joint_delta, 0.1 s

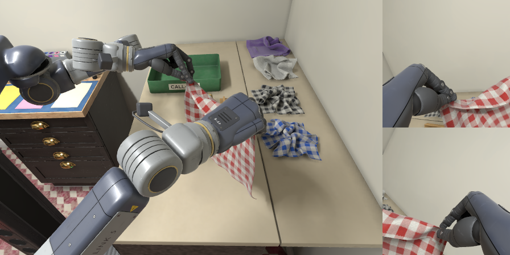R joints 30 88 -57 73 79 -43 6, 678 -40 312, 44 49 -76, 65 40 64, 0, tips 16 38 126, 16 52 126, 6 45 63, -10 43 55, -22 42 51. L joints 31 95 -60 112 28 -103 89, 550 123 314, 66 -10 -74, -70 -45 -55, 0, tips 17 -53 123, 25 -50 126, 5 -55 125, -11 -44 55, -22 -42 50. Torso joints 565. Base. Camera 602 -388 641, -7 71 -70, 100 4 -7

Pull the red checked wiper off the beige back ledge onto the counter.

R502502494505513502496500t502525490i504479491m500500500r499501500l500500500 L506499509514512487497501t500487494i495511496m500508496r500500500l500500500 B500500500
